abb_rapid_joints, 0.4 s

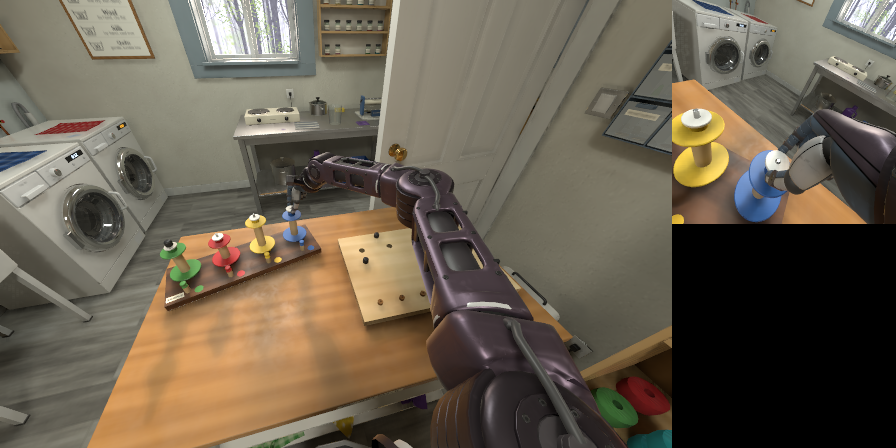R joints 94 42 -103 60 99 -39 29, 683 -234 146, 6 34 -94, 100 -9 3, 14, tips 13 20 105, 12 55 106, 6 37 53, -8 34 48, -18 34 44. Torso joints 637. Base. Head -32 39. Camera 124 -48 549, 65 -41 -64, -53 -85 0
MoveAbsJ [93.9,41.8,-103.1,60.3,98.7,-39.4,28.6], vmax, fine, tool0;
g_MoveTo 14.0;
Set_thumb [12.7,19.7,104.8];
Set_index [12.4,55.2,106.0];
Set_middle [5.6,37.5,53.4];
Set_ring [-8.2,34.3,47.8];
Set_little [-18.0,33.7,43.6];
Set_torso [636.7];
Set_base [0.0,0.0,0.0];
Set_head [-32.2,39.3];

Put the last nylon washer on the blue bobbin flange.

MoveAbsJ [93.0,41.7,-103.0,60.2,98.4,-38.6,28.6], vmax, fine, tool0;
g_MoveTo 0.0;
Set_thumb [13.5,31.0,102.9];
Set_index [13.8,43.6,102.9];
Set_middle [5.5,37.5,53.3];
Set_ring [-8.2,34.4,47.5];
Set_little [-17.7,33.7,43.6];
Set_base [-0.2,-0.2,0.0];
Set_head [-32.1,39.3];
